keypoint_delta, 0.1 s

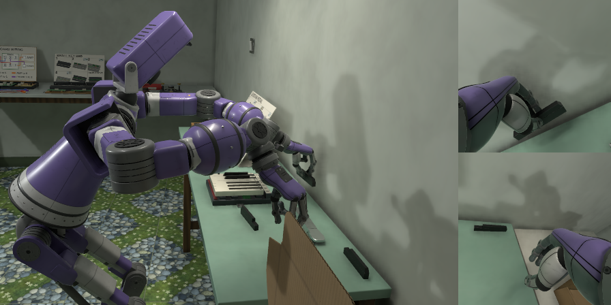R 158 442 826, 0 100 -1, 82 0 -57, 27, tips 15 26 125, 24 68 126, 6 68 125, -10 40 66. L 296 490 1282, 28 95 9, -91 30 -28, 7, tips 15 -35 124, 23 -57 125, 7 -57 124, -10 -42 56. Base. Camera 1415, 1 32 95, 100 -5 0

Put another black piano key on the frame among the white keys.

R500500500t500501500i500500499m500500500r500500499 L499496501507498501494502497t501490497i499505499m500504498r500500500
